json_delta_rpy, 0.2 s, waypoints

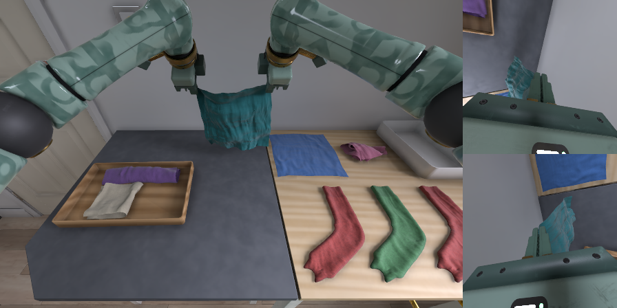R 713 -110 287, 57 -1 -82, -82 -1 -57, 2. L 711 106 284, 56 -1 -83, 83 0 56, 2. Base. Head 0 42. Camera 193 0 501, 74 0 -67, 0 -100 0

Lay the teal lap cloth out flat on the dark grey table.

{"right": {"position": {"x": -8.8, "y": 1.5, "z": -20.3}, "rotation": {"roll": 0.0, "pitch": 0.3, "yaw": 0.1}, "grip": 0.00}, "left": {"position": {"x": -8.8, "y": 4.3, "z": -20.3}, "rotation": {"roll": 0.0, "pitch": 0.3, "yaw": 0.0}, "grip": 0.05}, "base": {"forward": -0.1, "left": -0.6, "turn_left": 0.0}, "head": {"pan": -0.7, "tilt": 0.4}}
